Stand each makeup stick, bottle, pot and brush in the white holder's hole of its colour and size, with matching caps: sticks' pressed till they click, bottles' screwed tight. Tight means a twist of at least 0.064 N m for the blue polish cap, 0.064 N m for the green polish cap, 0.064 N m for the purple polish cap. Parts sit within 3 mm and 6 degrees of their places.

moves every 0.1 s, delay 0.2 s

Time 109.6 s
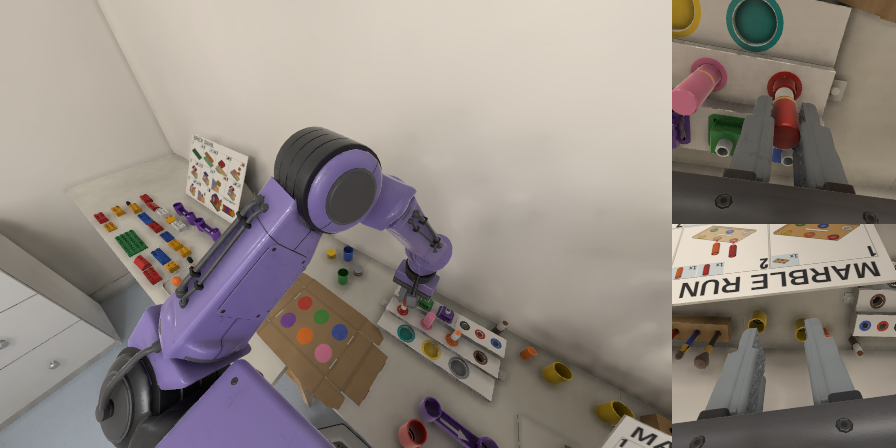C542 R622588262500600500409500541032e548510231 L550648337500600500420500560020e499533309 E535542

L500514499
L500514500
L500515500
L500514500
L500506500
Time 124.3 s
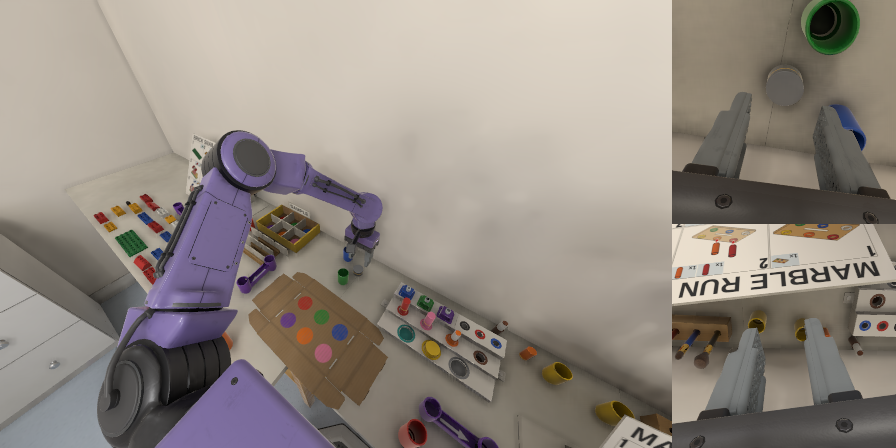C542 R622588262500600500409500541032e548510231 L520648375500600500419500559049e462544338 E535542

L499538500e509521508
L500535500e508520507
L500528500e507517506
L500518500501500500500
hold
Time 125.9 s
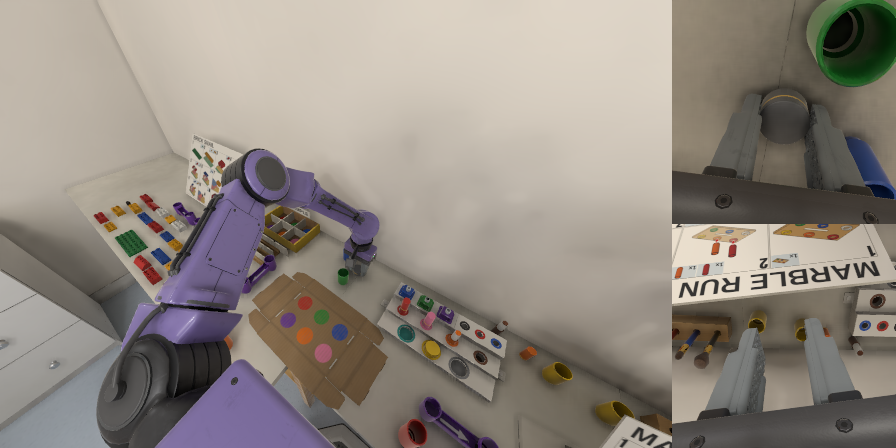C542 R622588262500600500409500541032e548510231 L520662375500600500419500559035e466552341 E535542

L514441481
L522440470e498465481
L530445461
L536455453
L541465447499501500500
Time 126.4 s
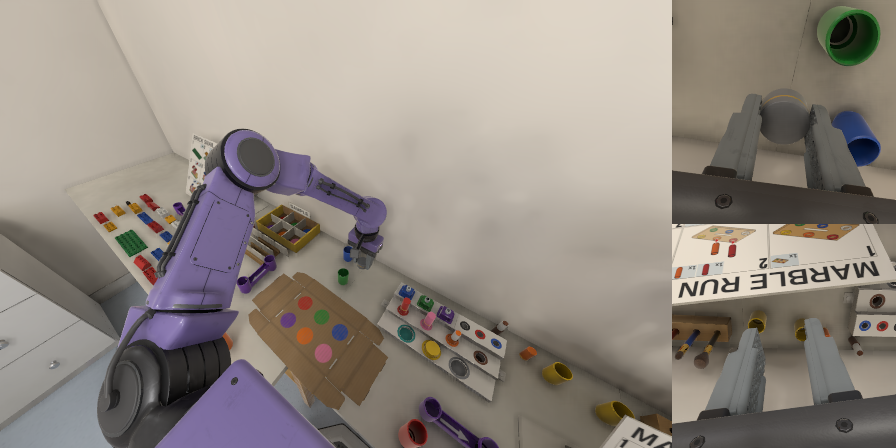C542 R623588262500600500409500541032e548510231 L524644369500600501419500559035e464539335 E535542

L544475442e527481478
L546483440e531486479
L546491439e535491479
L547497439e539494478
L547503438e541499477
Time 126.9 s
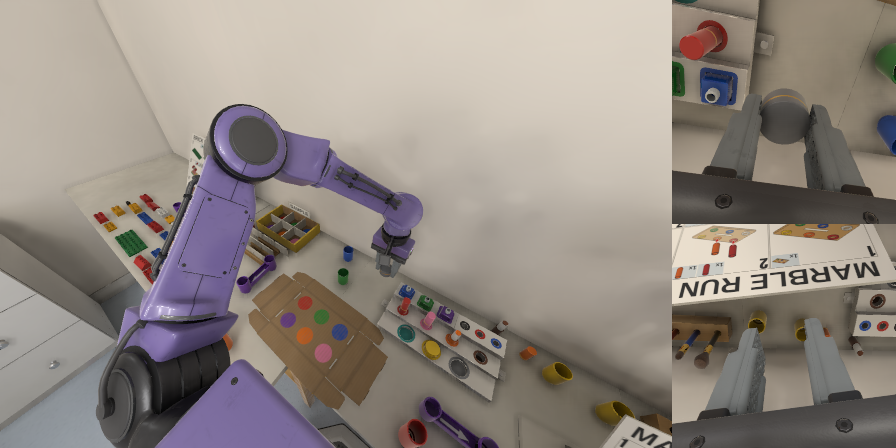C542 R622587262500600500409500541032e548510231 L540632349500600501420500559035e474531327 E535542

L547508438e544503476
L547513438e545508476
L546517440
L545523441
L543529443500501500500
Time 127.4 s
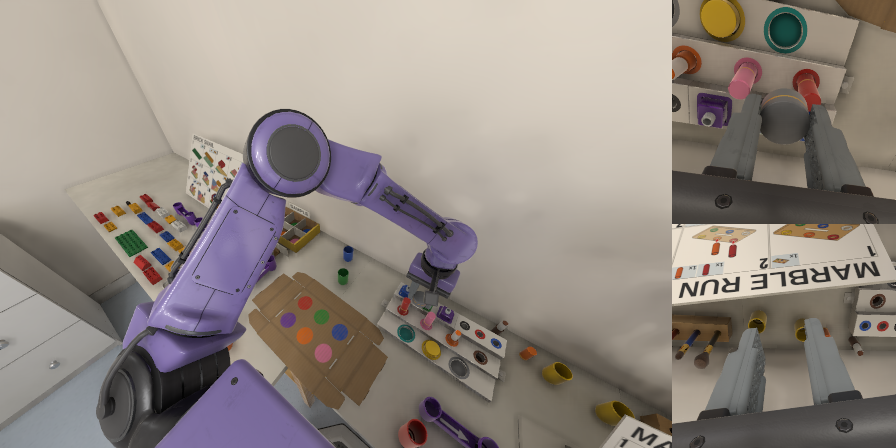C542 R622588262500600500409500541032e548510231 L556633328500600500420500559035e487531319 E535542

L541536446e546530475
L537543451e541539484
L529546462e531544497
L520544474e522543505
L511532486e512532508
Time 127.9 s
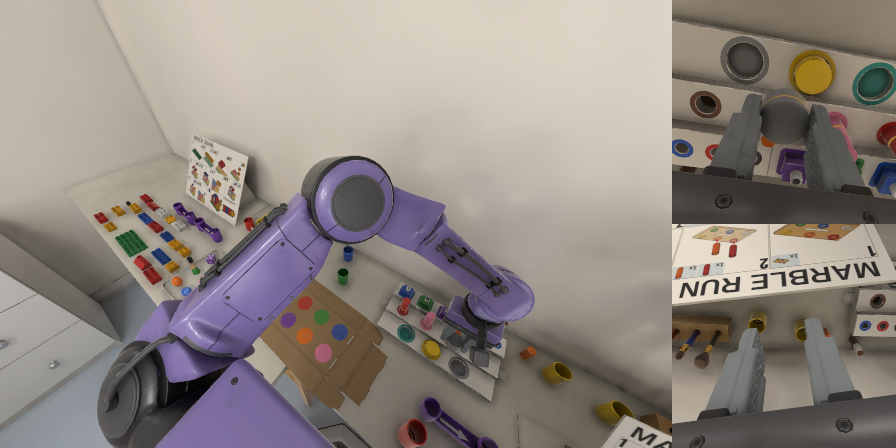C542 R622588262500600500409500541032e547510231 L572644307499600501420499560035e504540310 E535542

Le505518506
hold
hold
hold
hold
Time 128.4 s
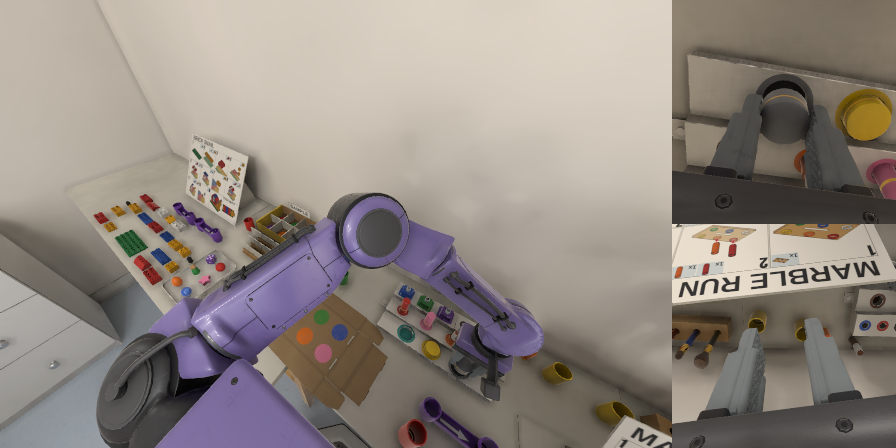C542 R622588262500600500409500541032e548510231 L577656300500600500420499560035e510552311 E535542

L500506501
L500512501e501511505
L500516501e502515506
L500515501e501516508
L501510501e500510505
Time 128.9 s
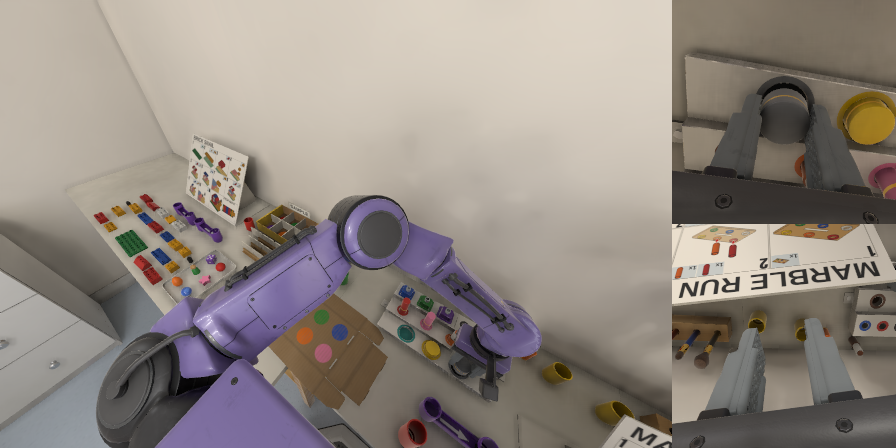C542 R622588262500600500409500541032e548510231 L577658300500600500420499560035e511553311 E535542

L500506500e500506503
Le500502501
hold
hold
hold
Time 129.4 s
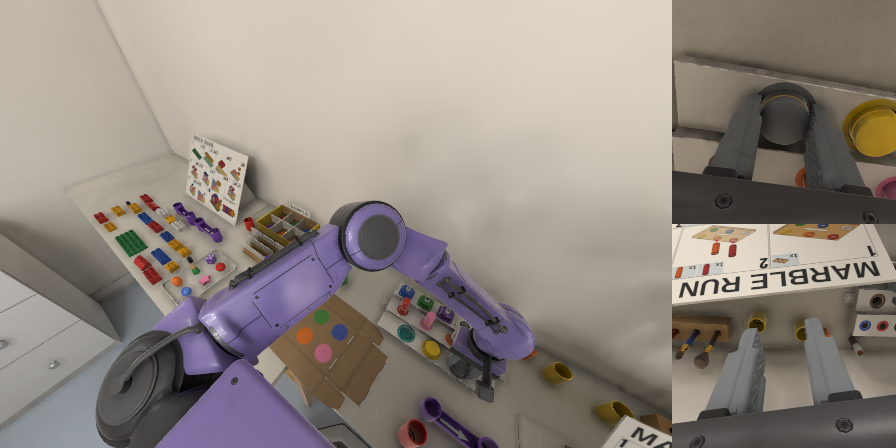C542 R622588262500600500409500541032e548510231 L578661301500600501420500560035e511557313 E535542

L500500500499500500514
hold
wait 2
L500495500
L499488500
L494478500
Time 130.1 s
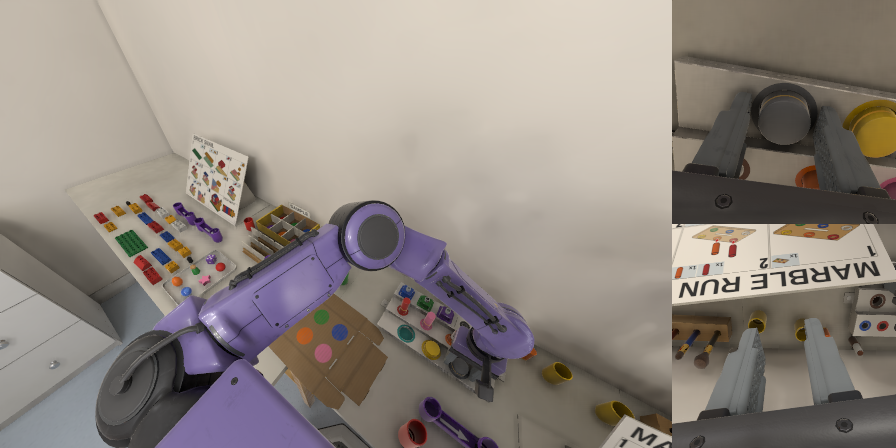C542 R622588262500600500409500541032e548510231 L578661300500600500420500560049e511557314 E535542

L486469500
L479465500
L476465499
L479472499
hold
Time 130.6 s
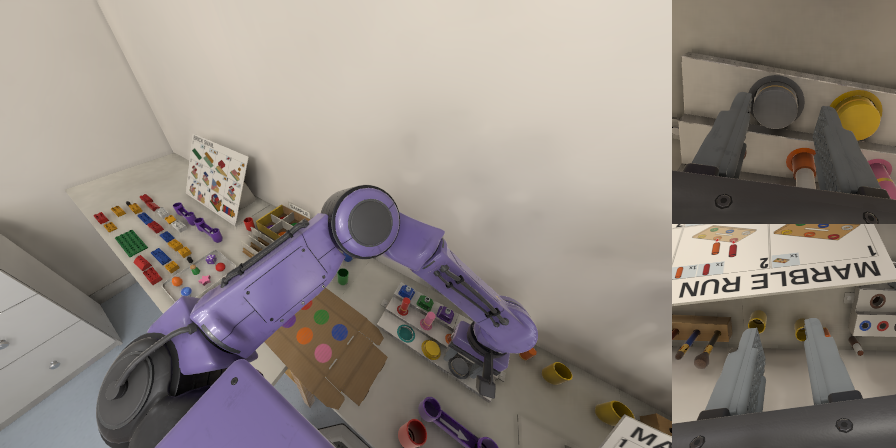C542 R622588262500600500409500541032e548510231 L574652301500600500420500560049e505547315 E535542

L493492499
hold
hold
hold
hold
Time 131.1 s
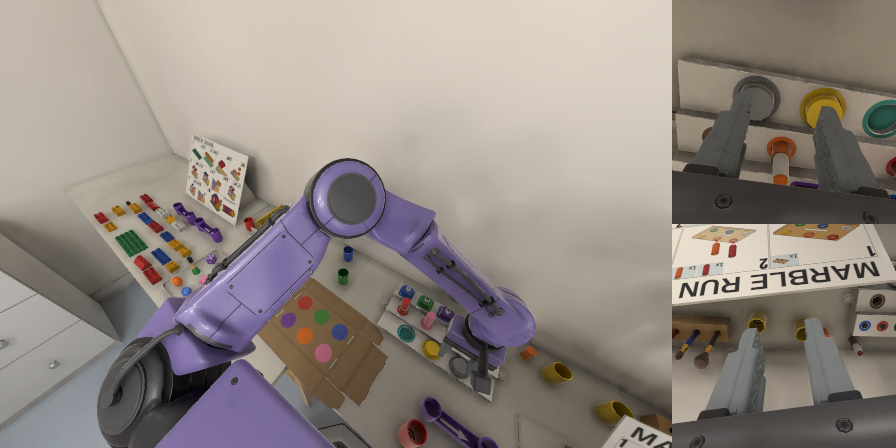C542 R622588262500600500409500541032e548510231 L569646300500600500420500560049e502543315 E535542

R500496500e500496500 L500496500e499497502
R500489500e500489500 L500489500e499490502
R500480500e500480500 L500480500e499481501
R500471500e500474499 L500471500e499473500
R499465500e499471498 L499465500e498468500
R499465500e499470498 L500466500e498468500
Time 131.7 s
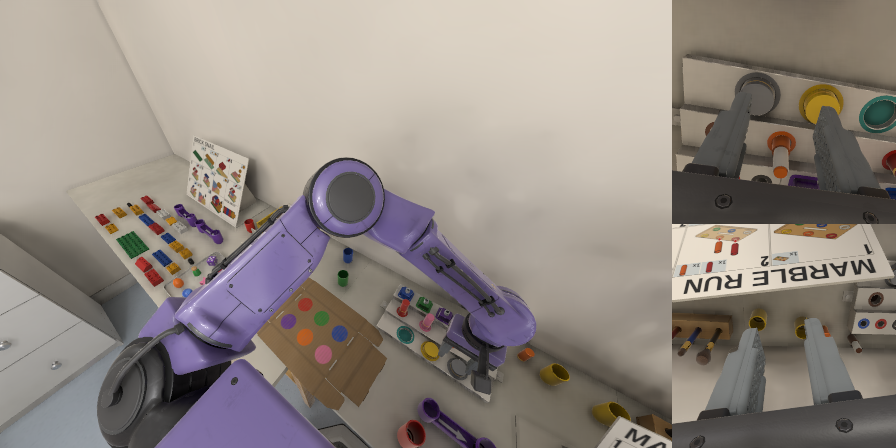C542 R622587262500600500409500541032e547511231 L569646300500600500420500560049e502544315 E535542

R500466500e499470499 L500467500e499468500
R500469500e500470500 L500469500e500469500
R500469500e500470500 L500469500e500469500
R500470500e500470500 L500470500e500470500
R500471500e500470500 L500471500e500471500
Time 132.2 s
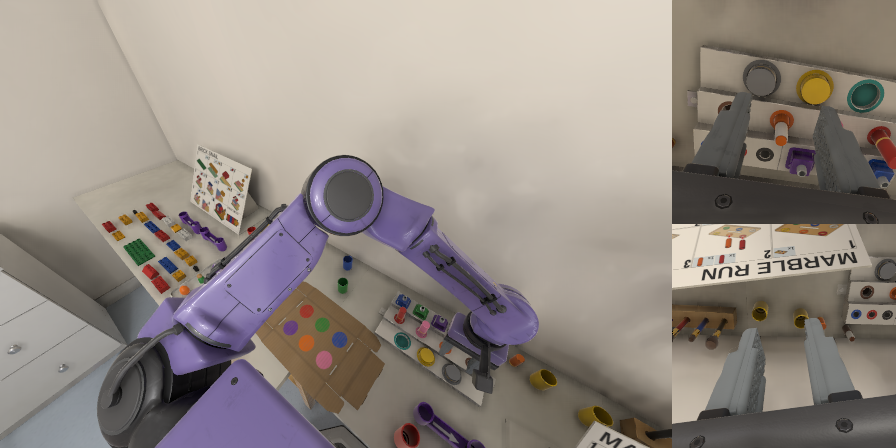C542 R622586262500600500409500541032e547510231 L569644300500600500420500560049e502542315 E535542

R500471500e500470500 L500471500e500471500
R500474500e501471501 L500473500e501472500
R500479500e501473502 L500479500e502475501
hold
hold
